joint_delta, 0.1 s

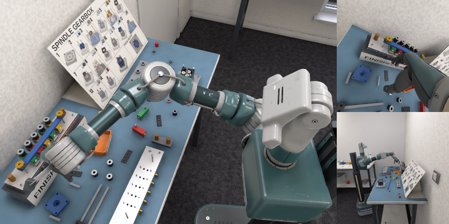R joints 108 9 -106 67 -105 86 -88, 679 3 127, -1 0 -100, 82 -58 -1, 75, tips 15 2 125, 23 91 125, 6 92 125, -10 40 66, -21 40 59. Torso joints 601. Base. Camera 310 351 915, 5 -61 -79, -100 -8 0

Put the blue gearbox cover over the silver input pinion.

R472428504395493462442499t500500500m500499500r500500500l500500500 B500500500
